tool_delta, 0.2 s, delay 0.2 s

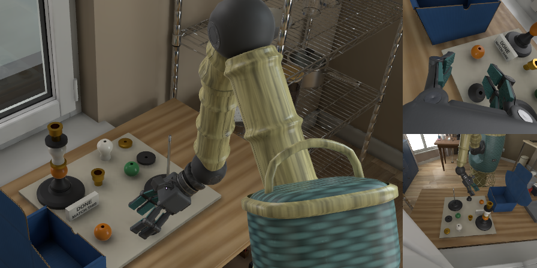R -75 1096 1085, -70 71 -10, -14 0 99, 72. Camera 1191, 4 60 80, 100 -7 0

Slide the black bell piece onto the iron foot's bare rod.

R475541476489500510500
